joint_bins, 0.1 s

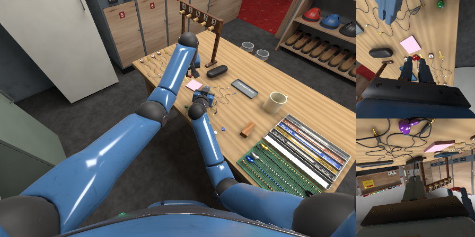R joints -18 13 98 -47 -54 46, 682 -158 100, 89 -33 -31, 35 94 0, 4. L joints -24 60 51 -3 -89 30, 747 -67 153, 36 -10 -93, -9 99 -14, 20. Torso joints 622. Camera 101 -1 686, 56 -1 -83, -1 -100 0

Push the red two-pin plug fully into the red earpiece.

128 123 134 137 141 117 0 126 131 120 126 132 131 0 128
